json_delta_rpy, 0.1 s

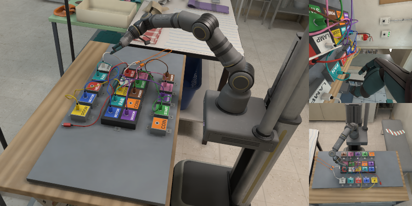R 644 -92 167, 69 5 -72, 14 97 20, 23, tips 13 14 104, 13 64 105, 6 37 62. Base. Camera 338 983 780, 6 -77 -63, -98 -15 9

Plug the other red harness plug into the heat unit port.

{"arm": {"position": {"x": 0.0, "y": -1.3, "z": -0.1}}, "base": {"forward": 0.0, "left": 3.9, "turn_left": 0.0}}
